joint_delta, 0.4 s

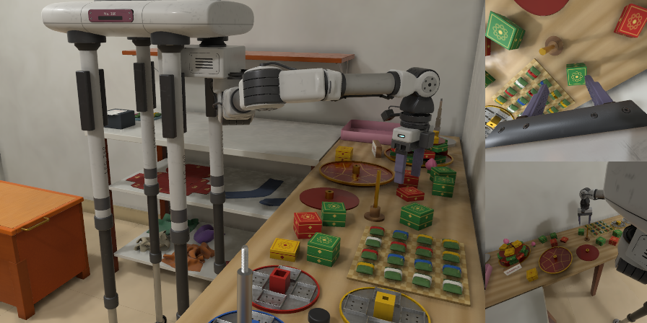R joints 67 106 -88 98 -73 90 -118, 734 -145 132, 0 0 -100, 51 86 0, 70. Torso joints 563. Base. Camera 654 -1218 479, -29 91 -30, 95 31 1

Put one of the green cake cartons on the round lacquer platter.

R450475455458468468573497 B500500500
